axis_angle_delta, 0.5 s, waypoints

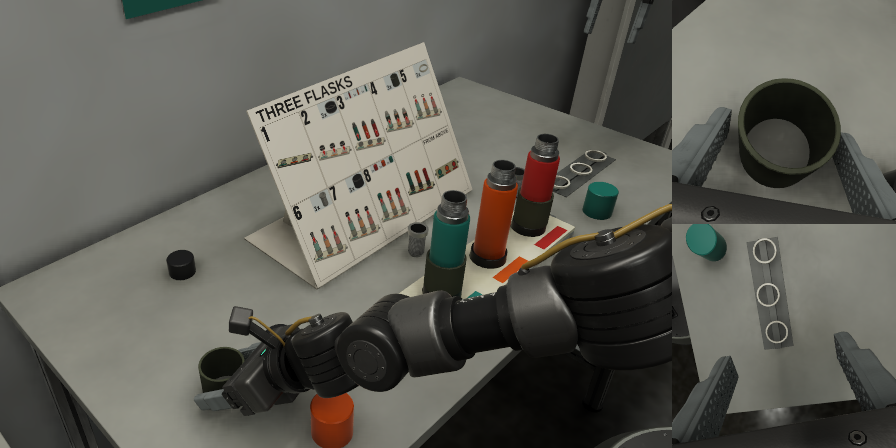R 438 -378 273, 7 25 -96, 96 -29 0, 74. L 783 486 27, 78 -5 -62, -7 -100 0, 78. Base. Camera 413 944 687, 34 -74 -58, -91 -42 0

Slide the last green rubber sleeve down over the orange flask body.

right position: 0.0 0.0 0.0
left position: 0.0 0.0 0.0; rotation: 0.44 -0.26 0.86 0.1; gripper: 3.4
base: 0.0 0.0 0.0
